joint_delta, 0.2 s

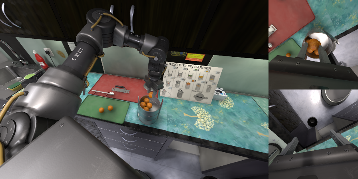R joints -5 132 -6 120 -57 30 128, 356 -524 326, 0 0 -100, 0 100 0, 110. L joints 112 22 -116 100 -69 17 -40, 536 182 217, 0 0 -100, -44 -90 0, 37. Torso joints 803. Base. Head 33 44. Camera 120 43 663, 60 39 -69, 54 -84 0

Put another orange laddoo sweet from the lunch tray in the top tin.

R500500500501500499501500 L494480494489514496510496 B500500500
